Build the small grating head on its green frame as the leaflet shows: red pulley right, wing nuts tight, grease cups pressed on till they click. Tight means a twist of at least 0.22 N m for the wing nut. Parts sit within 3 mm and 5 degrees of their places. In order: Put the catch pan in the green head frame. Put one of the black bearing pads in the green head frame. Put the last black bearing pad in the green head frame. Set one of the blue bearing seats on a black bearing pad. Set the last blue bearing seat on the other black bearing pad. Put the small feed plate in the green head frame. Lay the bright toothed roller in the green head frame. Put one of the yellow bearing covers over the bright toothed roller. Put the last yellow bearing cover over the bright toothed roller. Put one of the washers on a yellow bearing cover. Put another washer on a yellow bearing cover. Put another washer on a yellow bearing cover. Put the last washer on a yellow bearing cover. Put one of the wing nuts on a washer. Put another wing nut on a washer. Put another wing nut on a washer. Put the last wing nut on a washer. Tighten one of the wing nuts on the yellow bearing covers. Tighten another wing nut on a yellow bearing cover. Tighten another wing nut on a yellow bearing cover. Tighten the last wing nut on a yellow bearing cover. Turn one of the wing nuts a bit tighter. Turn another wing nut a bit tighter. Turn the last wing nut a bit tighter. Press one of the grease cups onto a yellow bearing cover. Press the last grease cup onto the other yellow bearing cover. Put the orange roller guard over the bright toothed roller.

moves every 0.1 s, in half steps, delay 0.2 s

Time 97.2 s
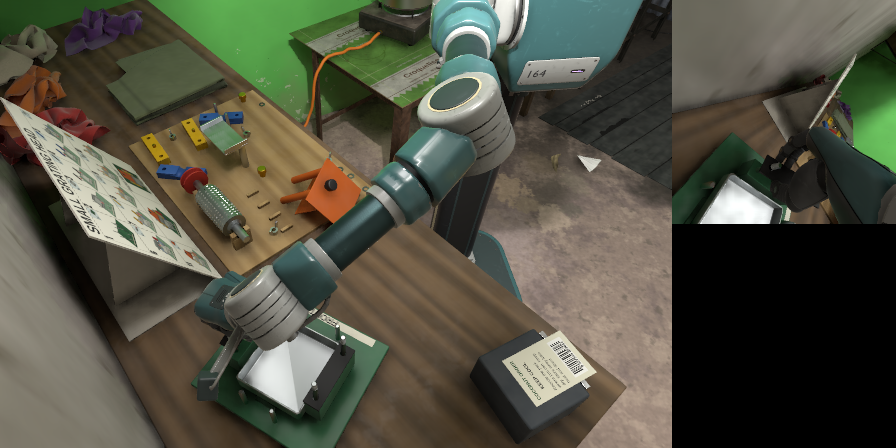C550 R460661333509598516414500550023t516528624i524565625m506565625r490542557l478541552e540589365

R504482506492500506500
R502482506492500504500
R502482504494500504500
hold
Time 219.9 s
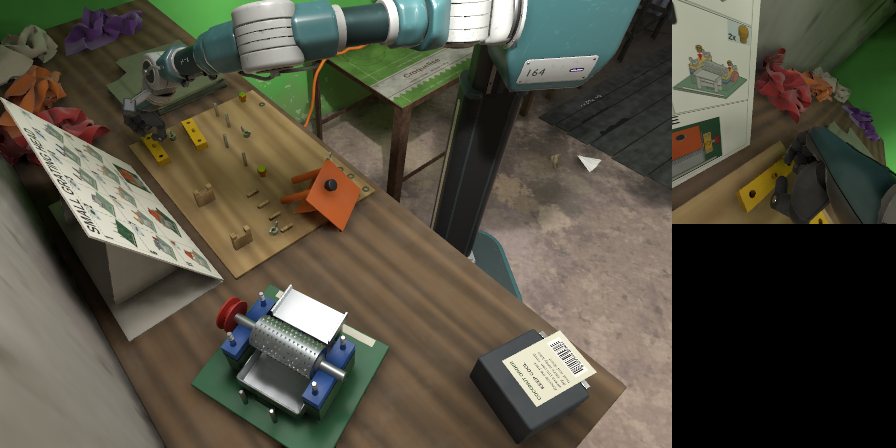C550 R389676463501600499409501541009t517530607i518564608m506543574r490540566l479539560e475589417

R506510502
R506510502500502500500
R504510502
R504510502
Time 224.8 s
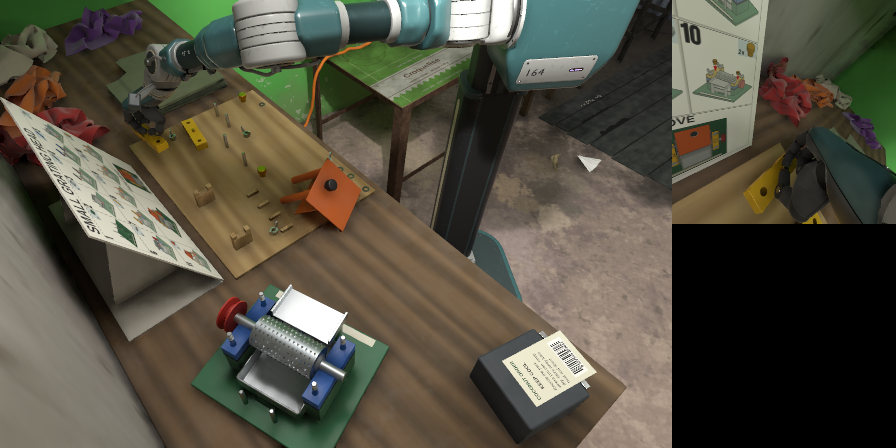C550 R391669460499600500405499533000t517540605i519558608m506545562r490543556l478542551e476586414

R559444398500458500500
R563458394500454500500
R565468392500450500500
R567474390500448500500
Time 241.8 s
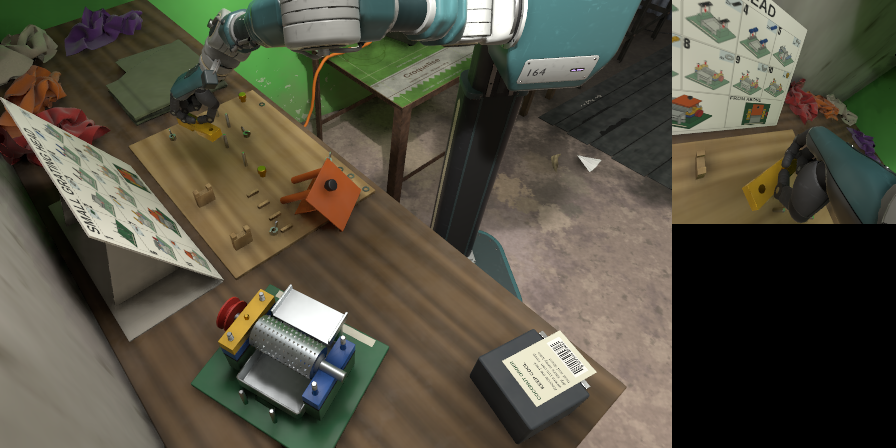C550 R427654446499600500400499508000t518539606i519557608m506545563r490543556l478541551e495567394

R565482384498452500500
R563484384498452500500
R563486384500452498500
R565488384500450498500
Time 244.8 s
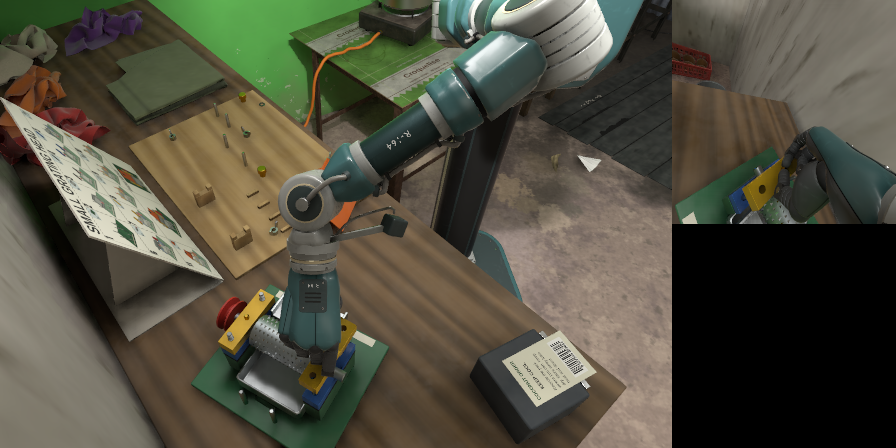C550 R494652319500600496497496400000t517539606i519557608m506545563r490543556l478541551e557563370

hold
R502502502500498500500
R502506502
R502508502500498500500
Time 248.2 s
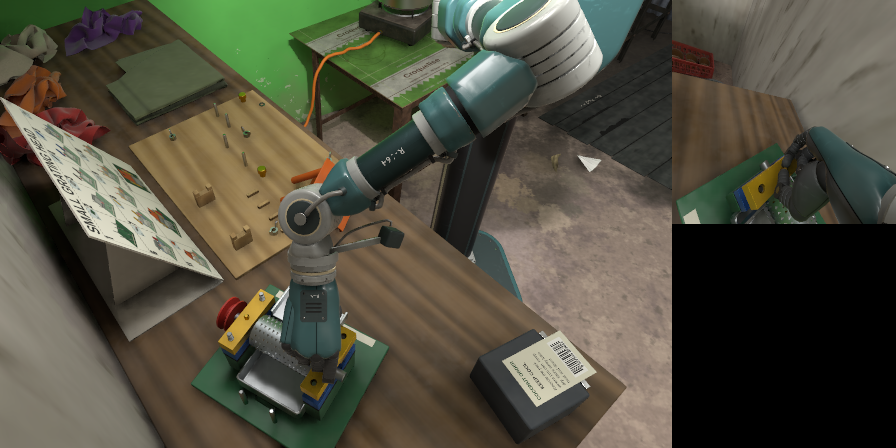C550 R494659319501600496498496400000t518539607i519557608m506545563r490543556l478541551e556567369

R504514504
R502516506500500498500t503515491i503482487
R502514504
R502506502
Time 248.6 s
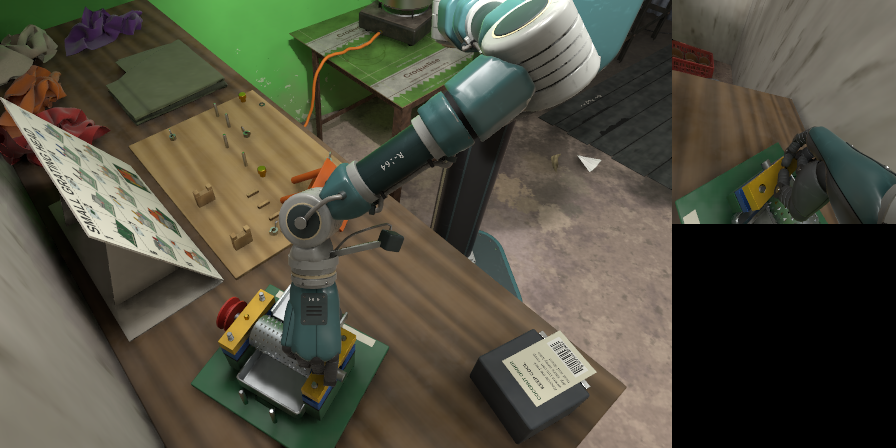C550 R494661320501600496498496400000t518540606i520558608m506545563r490543556l478541551e555568368

R502502502
R502502504
R502502504
R502504504
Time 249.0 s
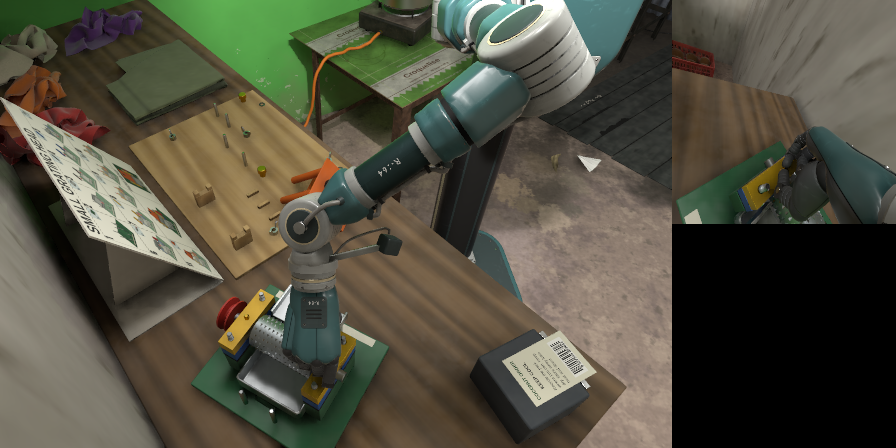C550 R494663319501600496498496400000t517539607i518557608m506545563r490543556l478541551e554570368

hold
R502502504
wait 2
R502498502
hold
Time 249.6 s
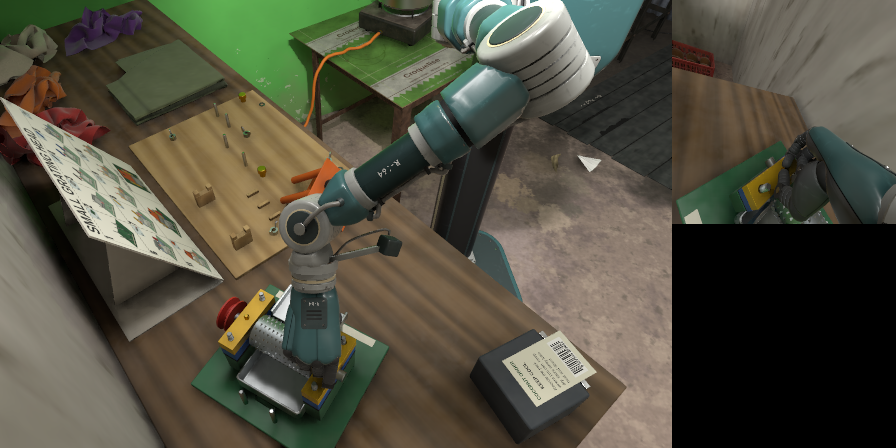C550 R494663319501600496498496400000t517539607i518557608m506545563r490543556l478541551e554570368

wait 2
Rt502510495i502489493
Rt500502499i500498499
Rt500499500i500501500
Rt500498500i500502500
Rt500497500i500503500
Rt500497500i500503500
Rt500493500i499505500m500499503r500498502l500499501
Ri499503500m500499506r500499504l500499503
Rr500498507l501497504
Rm500500506l501499505
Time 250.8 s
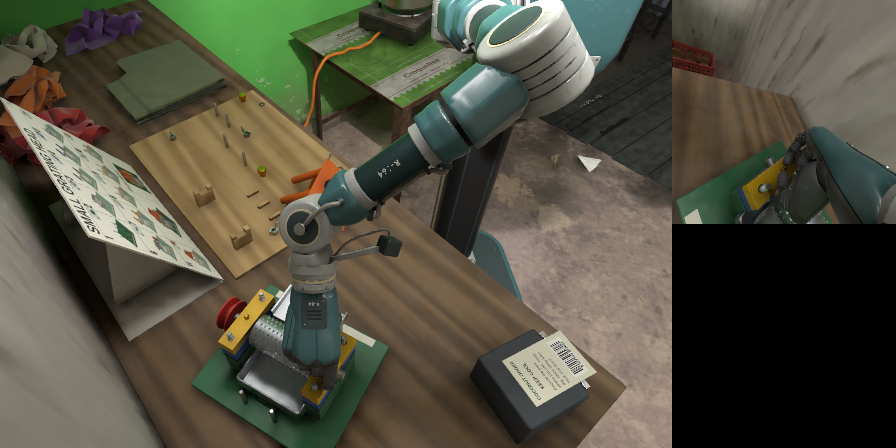C550 R494663319501600496498496400003t517535607i518562608m506545563r490543556l478541551e554570368

R502496502m500500506r500500504
R502492502r500500502l500500503
R502482504r500500502
R502466504m500500502l500500502
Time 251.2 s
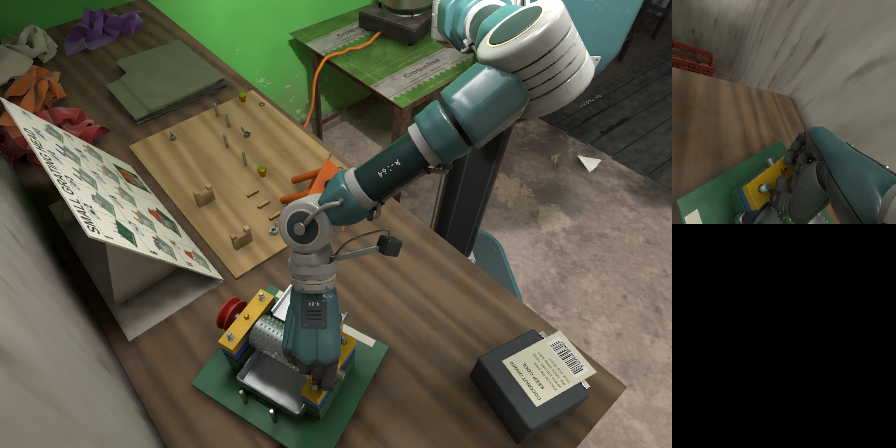C550 R494663319501600496498496400008t517531607i518563608m506544571r490541563l479539556e554570368

R502462502m500500501r500500502
R502476502r500499501
Rr500499501
hold
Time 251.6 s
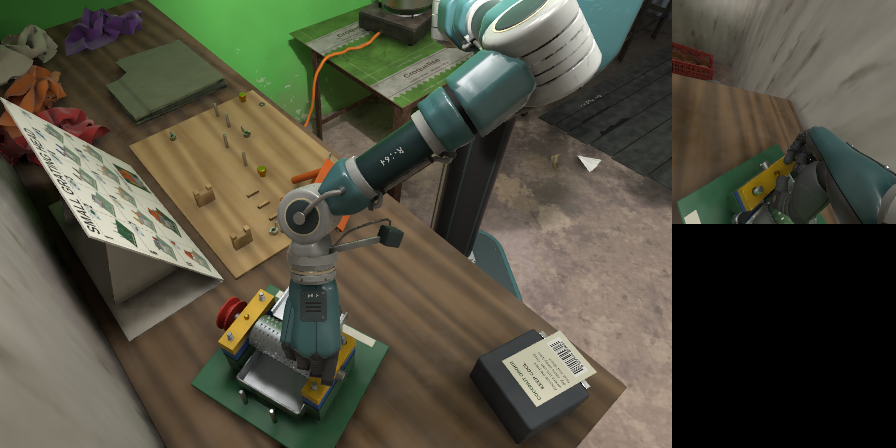C550 R494658320501600496498496400008t517531607i518564608m506544574r490541565l478539559e555566369

hold
R503476526500492502500t500496500i500504500
R503454554500482502500
R506454588500472500500
R507470618500462500500
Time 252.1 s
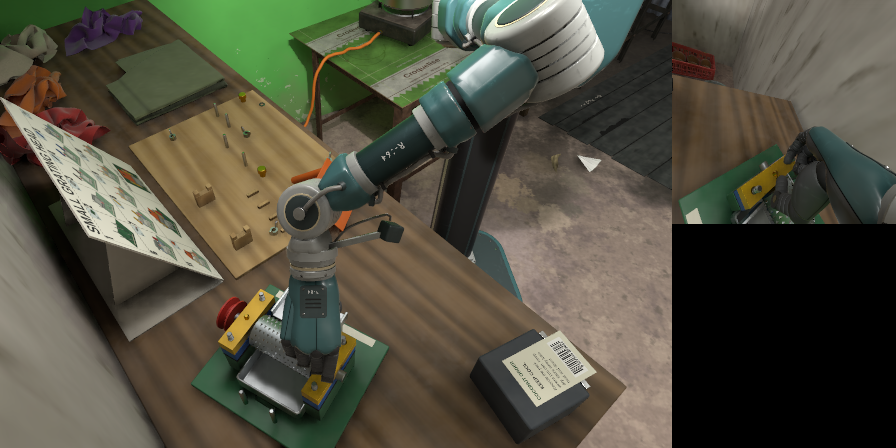C550 R494656321501600496500496400009t517530607i518564608m506544574r490540566l478539559e556565370

R507482632500454500500
R507490634502450500500e450476515
R507496634502448498500
R507496636502446498500
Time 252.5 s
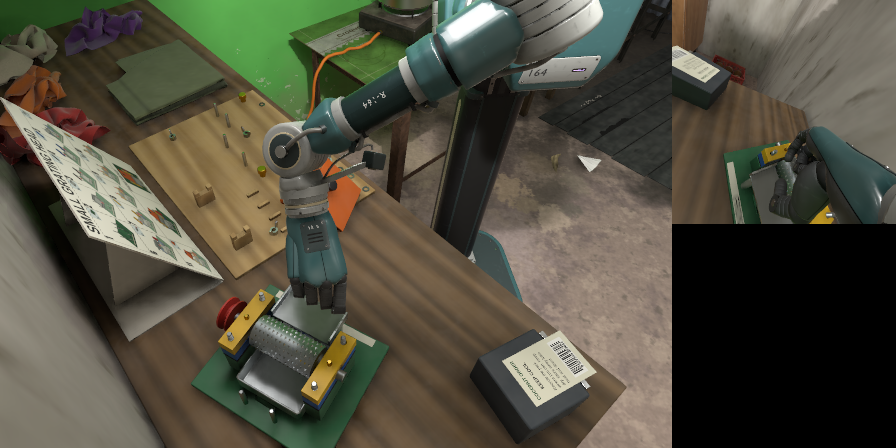C550 R495648344501600496526496404014t517527607i518567608m506544574r490540566l478539559e552556373

R507498636502442500500
R509502636502440500500
R509504636502440500500e442506507
R507506636504440500500e444508509
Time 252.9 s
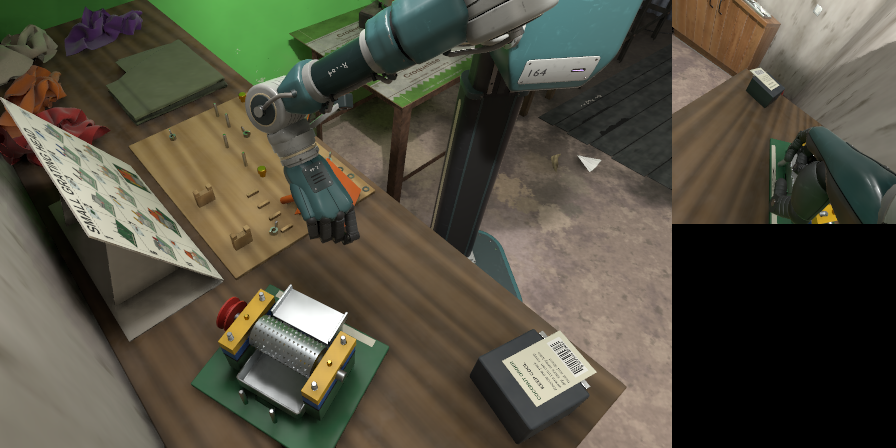C550 R497648372501600497562497421014t517527607i518567608m506544574r490540566l478539559e541553376

R505508636502440500500
R507512634502440500500
R507518634502442500500
R507526634502444500500
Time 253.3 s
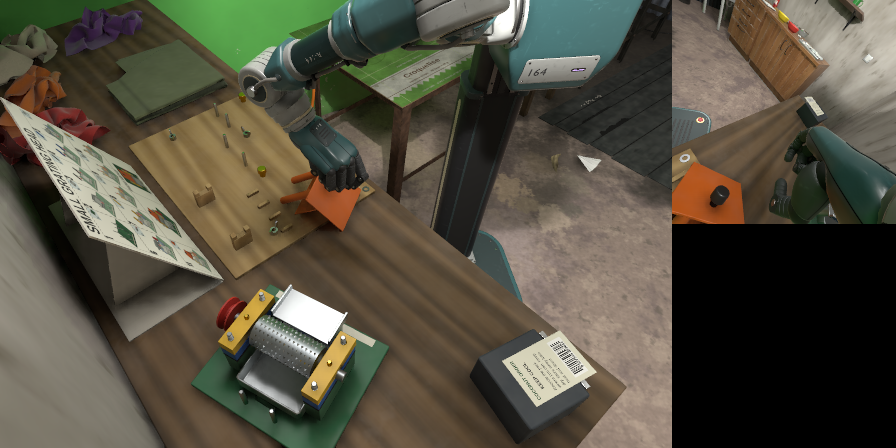C550 R498649401502600498589498455014t517527607i518567608m506544574r490540566l478539559e530554378

R505538630502446502500
R505552622502448502500
R505576604504454500500
R504596580502458500500
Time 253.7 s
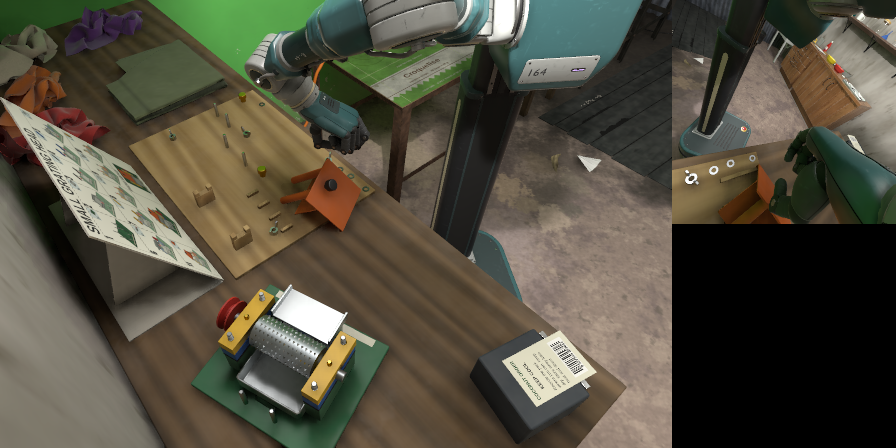C550 R499655428501600498600498495014t517527607i518567608m506544574r490540566l478539559e518559380

R501596548502468502500
R501578522502478502500
R502544508
R502516504
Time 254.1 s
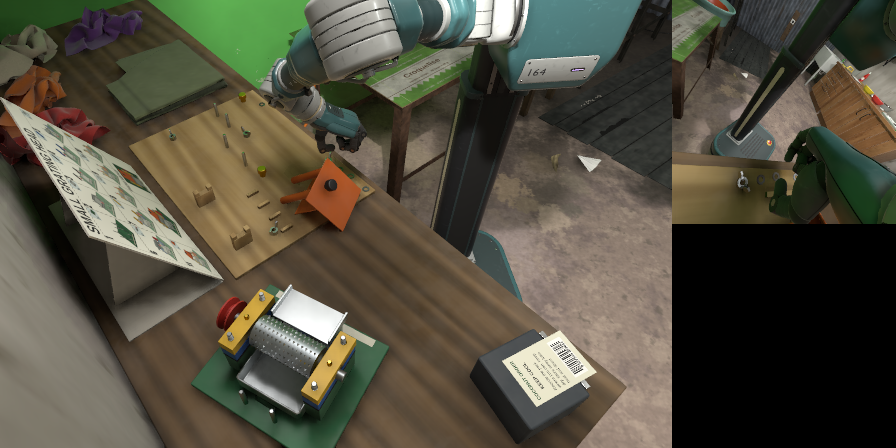C550 R500673445502600499597498524014t517527607i518567608m506544574r490540566l478539559e504571384

R502502502
hold
hold
R500504502
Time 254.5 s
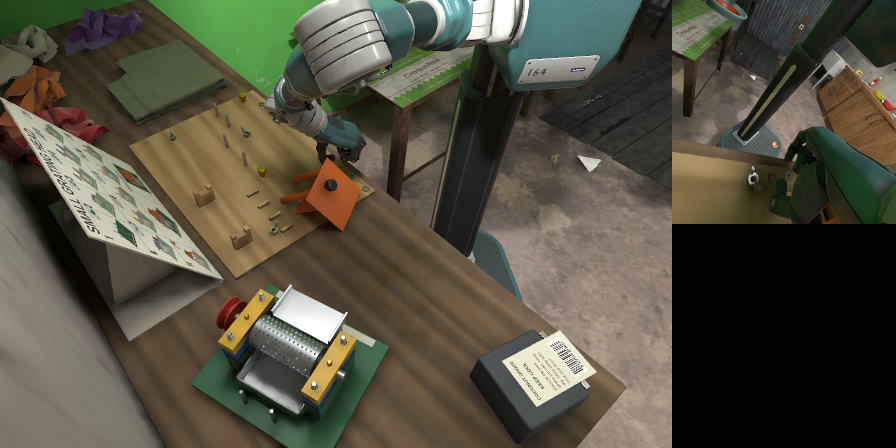C550 R500679446501600500596499528014t517527607i518567608m506544574r490540566l478539559e502574384

R500508502
R500510502
R500510502
R500510502500498502500
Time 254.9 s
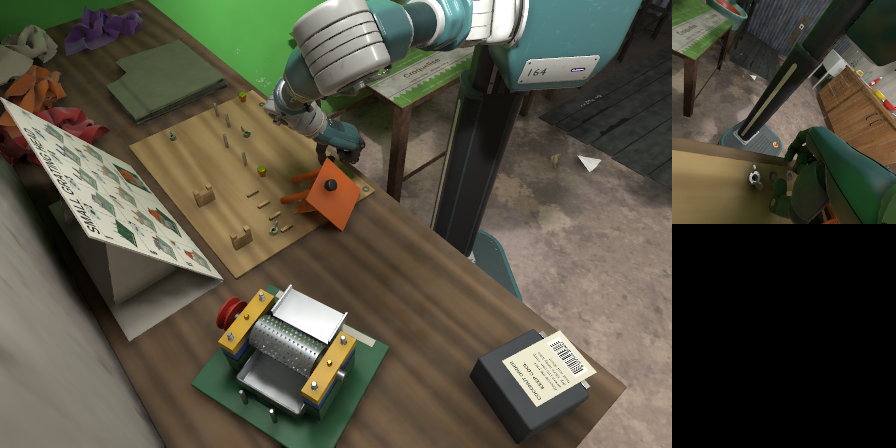C550 R499680445501600500596499528014t517527607i518567608m506544574r490540566l478539559e502575384

R500512500
R500512500
R500510502
R500510502
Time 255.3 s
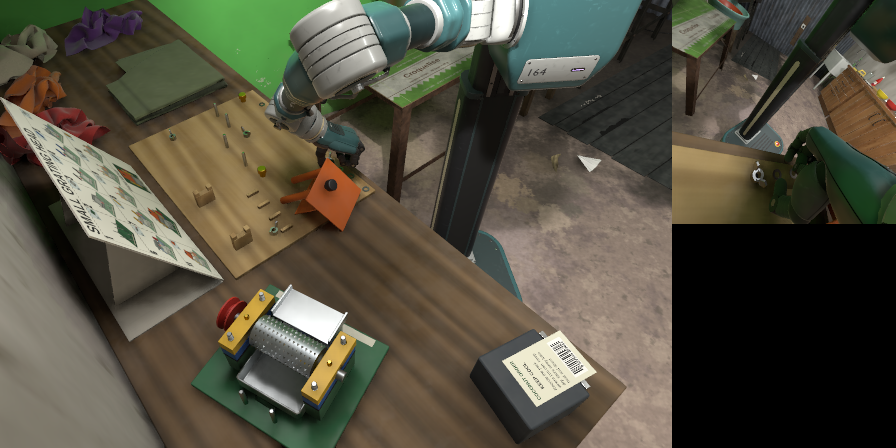C550 R499683445501600500596499529014t517527607i518567608m506544574r490540566l478539559e501576385

R502510502
R502510502
R502510502
R502508502
